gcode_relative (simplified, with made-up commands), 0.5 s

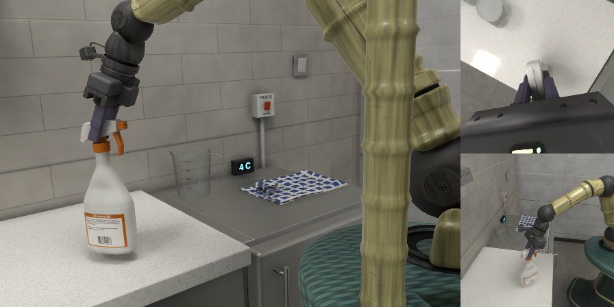R 387 513 285, 16 39 -91, 92 -38 0, 24. Camera -432 353 401, 97 -11 -21, -13 -99 -5

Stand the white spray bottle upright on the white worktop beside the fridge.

G91 G1 X-44.1 Y63.9 Z-15.3 A0.0 B0.0 C0.0 S0.1
